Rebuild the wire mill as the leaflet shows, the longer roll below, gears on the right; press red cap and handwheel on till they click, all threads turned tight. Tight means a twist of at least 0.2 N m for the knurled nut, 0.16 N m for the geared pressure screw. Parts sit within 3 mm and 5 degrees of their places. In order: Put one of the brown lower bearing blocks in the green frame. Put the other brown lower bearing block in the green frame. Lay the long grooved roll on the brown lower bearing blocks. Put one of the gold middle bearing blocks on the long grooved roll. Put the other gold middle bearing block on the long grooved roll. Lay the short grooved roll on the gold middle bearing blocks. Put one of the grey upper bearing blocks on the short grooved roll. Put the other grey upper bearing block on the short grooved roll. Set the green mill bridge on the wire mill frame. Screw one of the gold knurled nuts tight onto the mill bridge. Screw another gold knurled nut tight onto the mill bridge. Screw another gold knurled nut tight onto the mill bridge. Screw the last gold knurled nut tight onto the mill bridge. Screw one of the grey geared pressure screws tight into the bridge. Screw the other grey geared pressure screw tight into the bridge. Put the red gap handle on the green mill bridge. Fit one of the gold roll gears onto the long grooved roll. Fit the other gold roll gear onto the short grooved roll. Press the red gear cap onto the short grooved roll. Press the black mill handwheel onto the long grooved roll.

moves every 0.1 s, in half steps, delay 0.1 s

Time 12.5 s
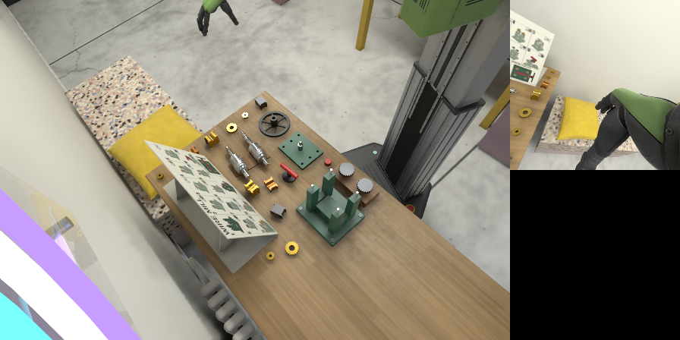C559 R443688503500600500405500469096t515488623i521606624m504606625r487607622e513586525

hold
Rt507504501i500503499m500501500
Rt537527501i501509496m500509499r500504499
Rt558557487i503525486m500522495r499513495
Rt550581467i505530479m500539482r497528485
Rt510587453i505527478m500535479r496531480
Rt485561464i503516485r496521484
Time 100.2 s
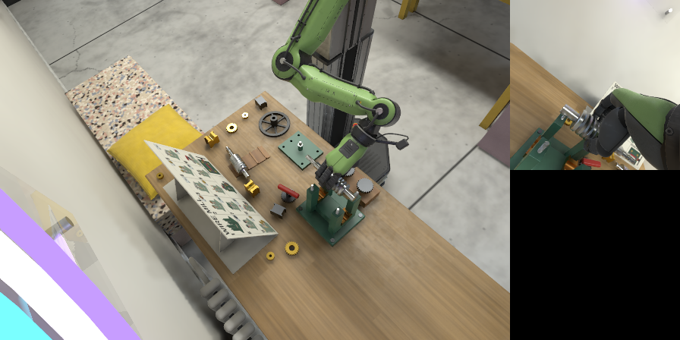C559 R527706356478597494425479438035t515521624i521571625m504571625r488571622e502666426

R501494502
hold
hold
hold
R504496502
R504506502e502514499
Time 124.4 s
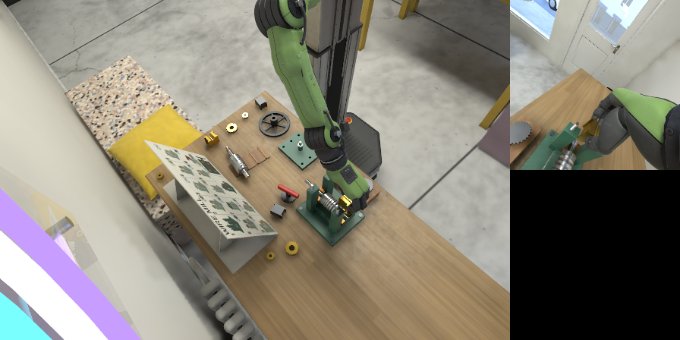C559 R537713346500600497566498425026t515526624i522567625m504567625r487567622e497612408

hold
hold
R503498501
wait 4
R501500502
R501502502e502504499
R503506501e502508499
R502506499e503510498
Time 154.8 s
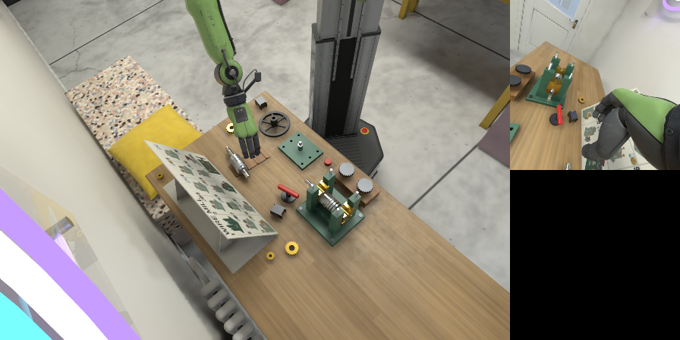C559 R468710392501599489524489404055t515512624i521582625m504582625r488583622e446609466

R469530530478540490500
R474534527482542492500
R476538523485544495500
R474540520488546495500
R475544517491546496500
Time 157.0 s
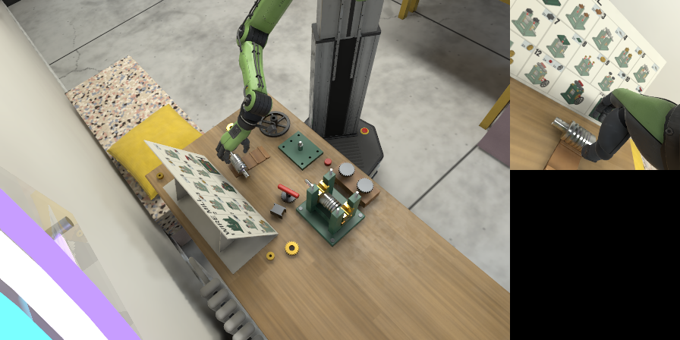C559 R451743405491600504415495447056t515512624i521582625m504582625r488583622e471692490

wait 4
R498500501
hold
hold
hold
R500516500t500501500i500499500m500499500r500499500
R500536500500498496500
R500548500499498494500
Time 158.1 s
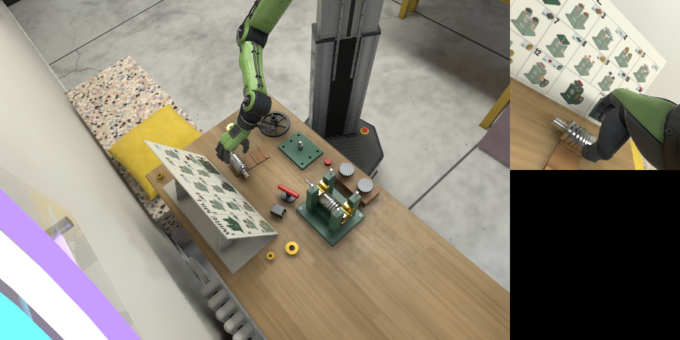C559 R451745405492600504415495447056t515512624i521582625m504582625r488583622e471692491

R500552500500498493500
R500542500
R500528500501498497500
R500514500
hold
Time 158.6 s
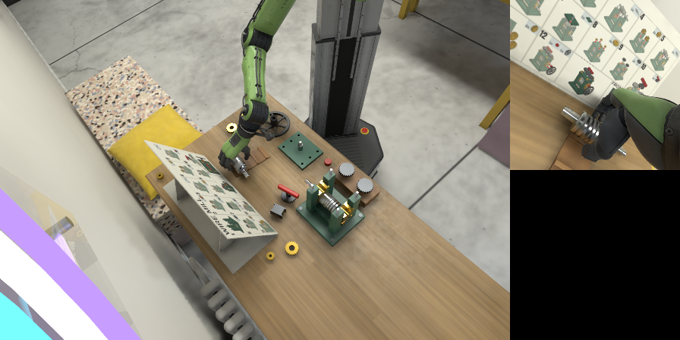C559 R451757405496600505416500446054t515512624i521581625m504582625r488582622e475695490

hold
Rt500504500i500496500m500496500r500496500
Rt500512500i500488500m500488500r500488500
Rt500512500i500488500m500488500r500488500
Rt500511500i500490500m500489500r500493500
Rt500508498i500496499m500499499r500498499
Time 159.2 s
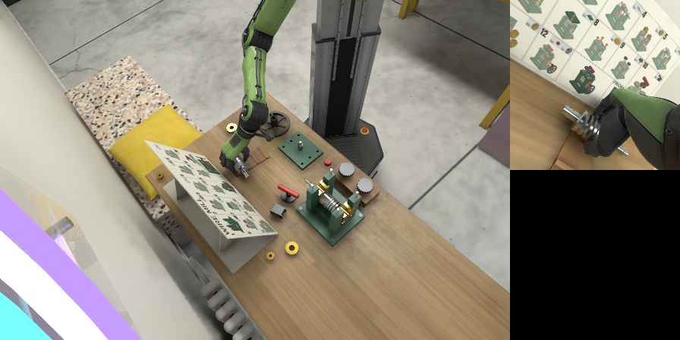C559 R451757405496600505416499446038t515520625i521573626m504573626r488573622e475694490

Rt502525493i500488497m500496498r500496499
Rt504539485i499480494m500491496r500494498
Rt504538485i499478493m500489496
Rt504540483i499474491m500485495
Ri500474492
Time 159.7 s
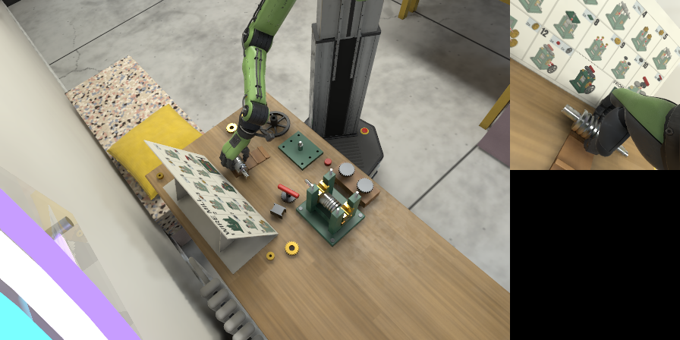C559 R451757405496600505416500445035t516522624i520572625m504573625r488572622e475695490

hold
R500498500m501486496
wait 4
Rt503540484i499475492
hold
R500496500
Rt502539485m501487496
hold
R502494499i499476493
R502478499499500503500
R502456499496500505500t502538486r500495499
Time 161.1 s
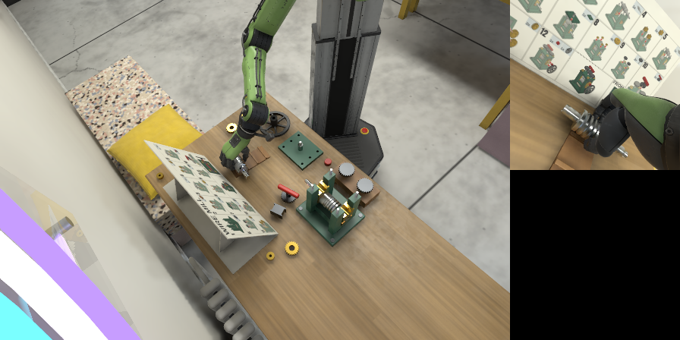C559 R451757405496600505416499446035t516522624i521572626m504572626r488572622e474694490

R501428502493500508500
R502404508493502511500t501537486i500477493m500488496
R501398518494506513500t501536487i500478493
R500404528494508513500
R498410533494510513500t501535487
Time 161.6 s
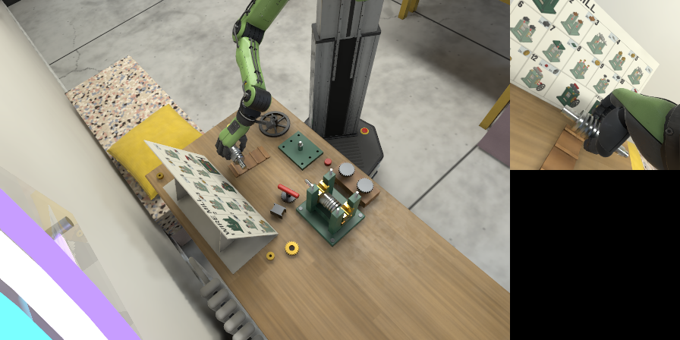C559 R450738406488599500416490447035t516522624i521572626m504572626r487571622e467688494

R498410533492510514500
R499410535492510514500
R500410537491510517500
R500410537492510518500
R501412534492510518500
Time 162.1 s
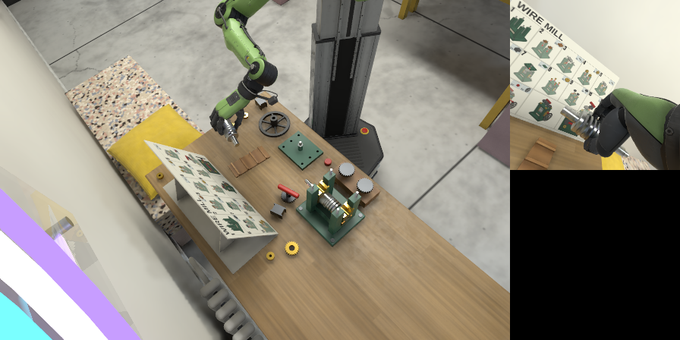C559 R448715415474596494414474457035t515521624i521571626m504571626r487571622e454674498

R502432527495508515500
R503454517496504509500
R503474510499502505500
hold
hold
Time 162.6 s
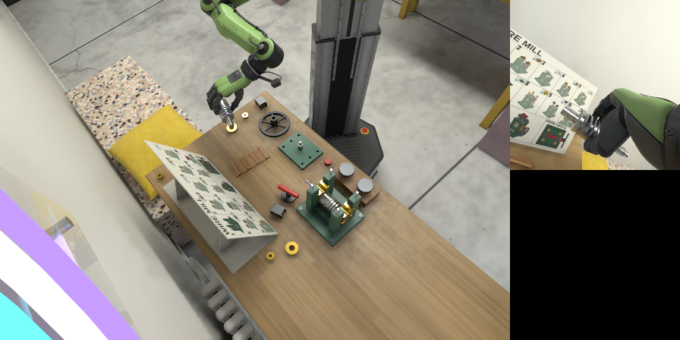C559 R448700421463592490415462463035t515521624i521571625m504571626r487571622e447662498

R503496501
hold
hold
hold
R506496503
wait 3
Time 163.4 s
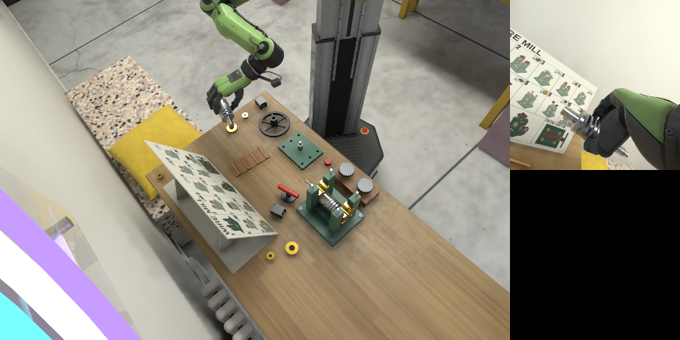C559 R448701421463592491415462463035t515521624i521571625m504571625r487571622e447662498

B500500503
B500500511
B500500525
B500500538
R505494497 B500500550
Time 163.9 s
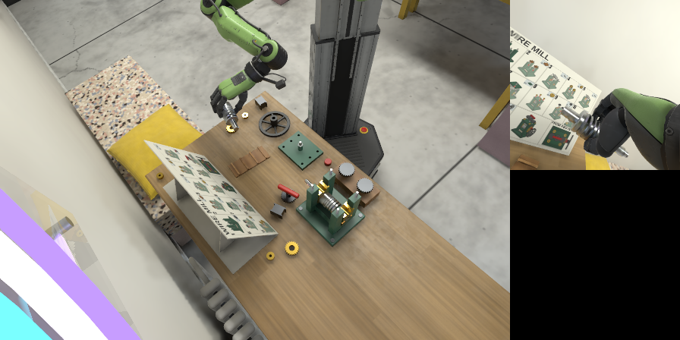C559 R453701416463592489417462459035t515521624i521571625m504571625r487571622e448662494

B500500560
R506494499 B500500568
B500500573
R505494501499500498500 B500500576
B500500577
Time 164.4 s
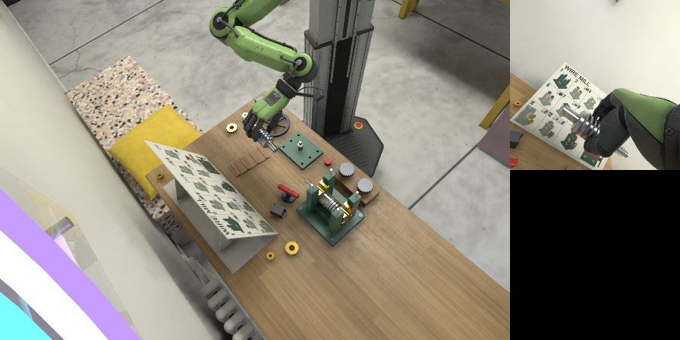C559 R481701392467592481429462440035t515521624i521571625m504571625r487571622e457663468

B500500576
B500500572
B500500566
B500500559
B500500549
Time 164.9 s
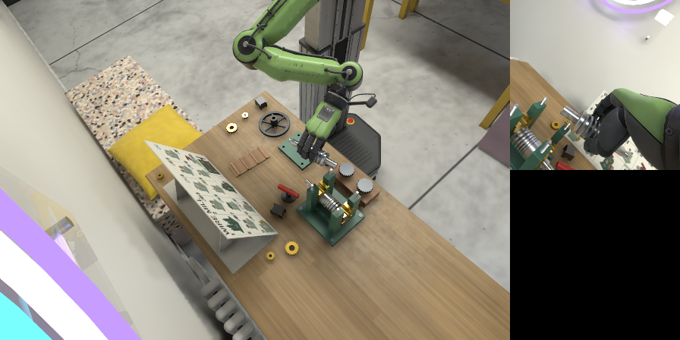C559 R518701374474592472447462424035t515521624i521571625m504571625r487571622e475663441

B500500537
R500494504 B500500524
R499496505500500500500e500500500 B500500511
R499496505e499506498 B507500501
Rt501537487r501496499 B521500495
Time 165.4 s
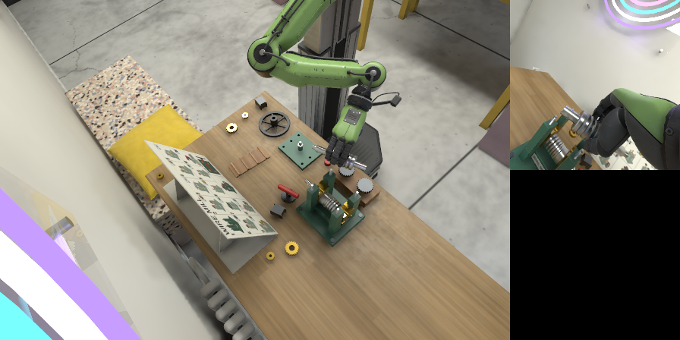C559 R532701371476592470455462419035t515521624i521571625m504571625r487571622e485662431

B536500492
B547500490
B551499490
B548499490
B537500493
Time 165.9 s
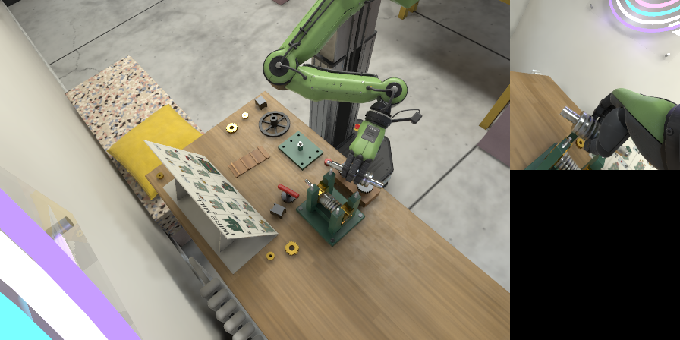C559 R543701355475592471453462420035t514521624i522571625m504571625r488571622e495662419

Rt502536487i498480494r501497500 B521500497
hold
hold
Rt503537487r500496499
hold
